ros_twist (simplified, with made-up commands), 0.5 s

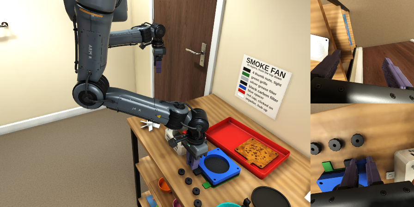R 301 -280 832, 0 0 -100, -34 94 0, 21. L 240 314 991, 0 0 -100, 0 100 0, 94. Base. Camera 89 -836 1482, 10 84 -54, 99 -12 0

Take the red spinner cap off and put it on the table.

right_twist: {linear: {x: -0.001, y: 0.003, z: 0.041}, angular: {x: 0.00, y: 0.00, z: 0.00}}
right_gripper: {position: 0.033}
left_twist: {linear: {x: 0.000, y: 0.000, z: 0.000}, angular: {x: 0.00, y: 0.00, z: 0.00}}
left_gripper: {position: 0.094}
cmd_vel: {linear: {x: 0.000, y: 0.000}, angular: {z: 0.000}}
